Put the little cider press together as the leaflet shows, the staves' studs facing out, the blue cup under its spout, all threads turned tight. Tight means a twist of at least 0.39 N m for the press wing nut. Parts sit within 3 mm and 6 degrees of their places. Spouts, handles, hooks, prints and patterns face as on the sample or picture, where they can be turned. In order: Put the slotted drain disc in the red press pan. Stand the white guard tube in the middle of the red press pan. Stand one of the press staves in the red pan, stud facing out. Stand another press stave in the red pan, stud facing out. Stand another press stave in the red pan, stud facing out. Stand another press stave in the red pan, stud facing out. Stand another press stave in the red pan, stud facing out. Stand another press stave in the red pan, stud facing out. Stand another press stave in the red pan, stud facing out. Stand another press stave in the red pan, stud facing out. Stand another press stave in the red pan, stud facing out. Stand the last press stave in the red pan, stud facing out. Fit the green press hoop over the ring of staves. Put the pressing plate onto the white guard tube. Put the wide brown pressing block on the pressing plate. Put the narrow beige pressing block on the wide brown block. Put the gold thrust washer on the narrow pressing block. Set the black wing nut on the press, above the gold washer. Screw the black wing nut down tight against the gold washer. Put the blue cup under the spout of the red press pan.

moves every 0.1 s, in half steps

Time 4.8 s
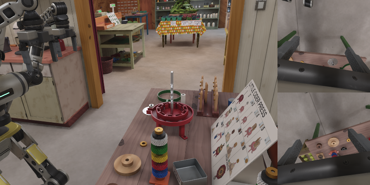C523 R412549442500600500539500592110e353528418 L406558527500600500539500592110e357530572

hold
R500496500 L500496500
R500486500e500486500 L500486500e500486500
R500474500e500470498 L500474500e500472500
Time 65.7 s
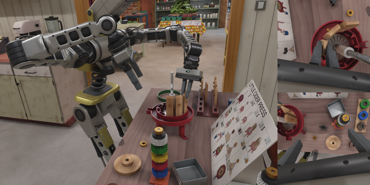C523 R500564427543590499497500400110e407532421 L549605475477591465417500555011e555547565

hold
L500502500500500500500
hold
L500498500
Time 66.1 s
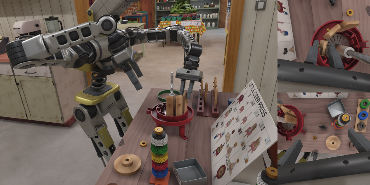C523 R500564427543590499497500400110e407532421 L549605475476591465417500556024e555548565

L504488502
L509476511500498500500
L519464526500488500500
L529462538500474500500
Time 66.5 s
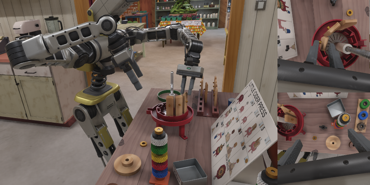C523 R500564426543590499497500400110e407532421 L551600478478591464415500553024e555545569

L539478549500456500500
L546500556500442500500
L551510560500434500500
L551510560500432500500e498476563
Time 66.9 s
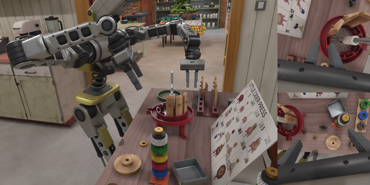C523 R500564427543590499497500400110e407532421 L561599489494591458401500514024e557540584

L549510561500432500500e494474554
L550510563500430500500e493478548
L551510564500430500500e492484543
L551510564500432500500e492486536
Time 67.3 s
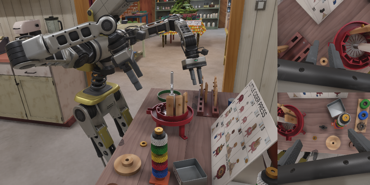C523 R500564427543590499497500400110e407532421 L570601502514591460405500469024e555535595

L550510566501432502500
L550510566501430502500
L548510567500430500500
L547510569500430500504
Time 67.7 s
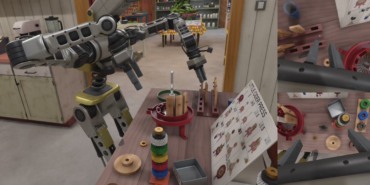C523 R500564427543590499497500400110e407532421 L583603518533591474439500421024e554534601

L547510569500432500500
L546510568500432500500
L545512569500430500500e499498503
L545510569500430500500e499494498
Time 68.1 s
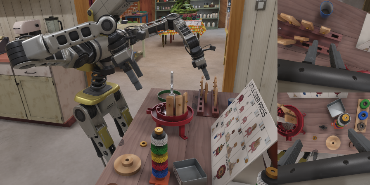C523 R500564427543590499497500400110e407532421 L593606534542591494487500401028e554535604

L545508569502432499500e501502497
L542510568502432499500e502508496
L540512569500432500500e504510495
L540510569500432500500e505508492
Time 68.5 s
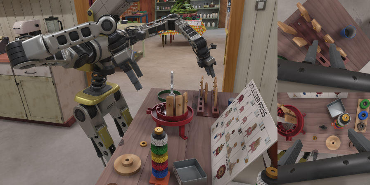C523 R500564427543590499497500400110e407532421 L603608549539591516539500408028e554536603

L539510568500432500500
L538510566500432500500
L538510566500434500500
L536510563500436500500
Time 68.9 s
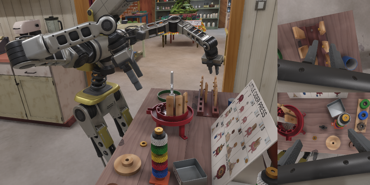C523 R500564427543590499497500400110e407532421 L611610564526591533580500440028e555539601

L530510554500442500500
L524512544502454499500
L516518528502472499500
L507522515500486500500
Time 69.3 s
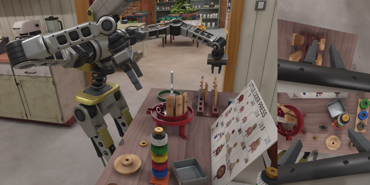C523 R500564427543590499497500400110e407532421 L616613574512591541596500471028e557544596

L502516503
hold
hold
hold
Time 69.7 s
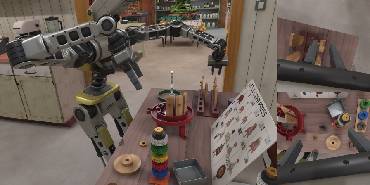C523 R500564427543590499497500400110e407532421 L617615574511591540596500473028e557545596

L501518502
L501536502
L500542500
L500538500
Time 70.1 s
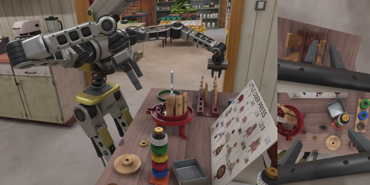C523 R500564427543590499497500400110e407532421 L617621574511591541596500473028e557548595

L500524500
L500510500500500500481
hold
hold
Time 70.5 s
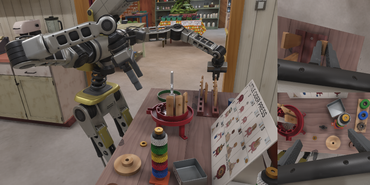C523 R500564427543590499497500400110e407532421 L617625574511591541596500473011e557550594

L500500500500500500497
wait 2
L500498500
L500488500
L501472497500502500500
L503452491500506500500
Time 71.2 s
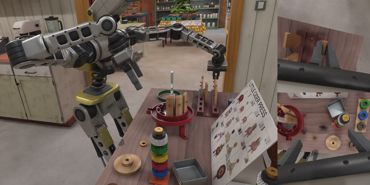C523 R500564427543590499497500400110e407532421 L617623574511591541596500473011e557548595

L509440480500514500500
L521446448500536500500
L533460419500556500500
L537468402500564500500e501488447
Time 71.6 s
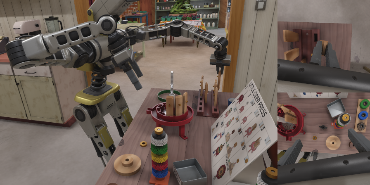C523 R500564427543590499497500400110e407532421 L621611564521591536586500449011e557544590

L537468400500568500500e498488446
L530470402500568500500
L519472404500568500500
L502476408500568500500
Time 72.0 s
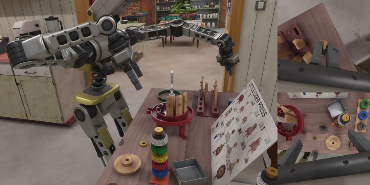C523 R500564427543590499497500400110e407532421 L628604542536591521549501413011e557542580

L482476414499568498500
L461480421499570498500
L443482427500570500500
L424486430500568500500
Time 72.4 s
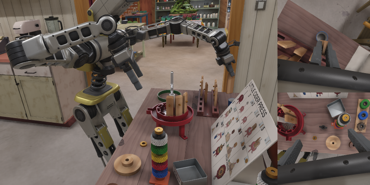C523 R500564427543590499497500400110e407532421 L620599524542591499498500400011e556538583

L410488434500566500500
L403490439499568503500e497486525
L400488438499568503500e496484517
L400490438500568500500
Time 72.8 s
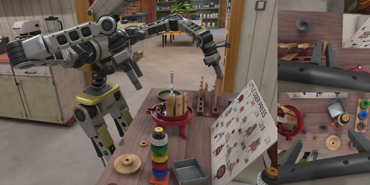C523 R500564427543590499497500400110e407532421 L602597511538591481454500411011e556535588

L399490439500568500500
L399490439499568503500
L399490439499568503500
L397490440500566500500
